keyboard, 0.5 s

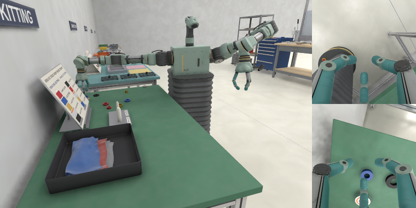R -620 435 1482, -9 100 0, 100 9 -2, 51, tips 0 -34 146, 29 17 147, -29 17 147. L 501 341 1072, 1 99 -17, 6 -17 -98, 38, tips 0 27 146, 23 -13 146, -23 -13 146. Base. Camera 481, -2 37 93, 100 5 0

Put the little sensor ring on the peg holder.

R> d3 f17 s5 l1 L> x1
